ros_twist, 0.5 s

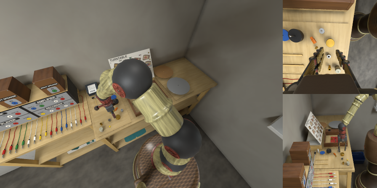R 485 224 110, -1 -1 -100, -99 -12 1, 46. Base. Camera 45 165 899, 54 -24 -80, -41 -91 0

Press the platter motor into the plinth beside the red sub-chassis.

twist: {linear: {x: -0.083, y: 0.196, z: -0.008}, angular: {x: 0.01, y: 0.00, z: 1.10}}
gripper: {position: 0.046}
cmd_vel: {linear: {x: 0.000, y: 0.000}, angular: {z: 0.000}}
